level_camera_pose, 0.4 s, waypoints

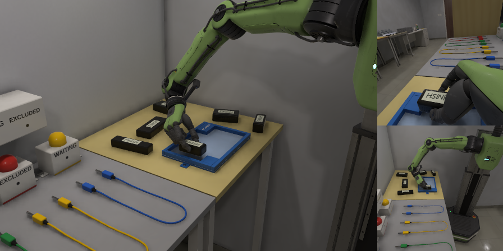R 14 498 941, 53 74 -42, -53 -10 -84, 20, tips 15 22 124, 15 70 125, 6 45 64, -10 43 56. Base. Camera 546, 0 42 91, 100 -1 0
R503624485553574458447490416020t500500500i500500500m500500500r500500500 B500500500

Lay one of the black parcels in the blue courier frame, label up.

R503629485553574458448490416005t501518496i502483496m500499500r500500499
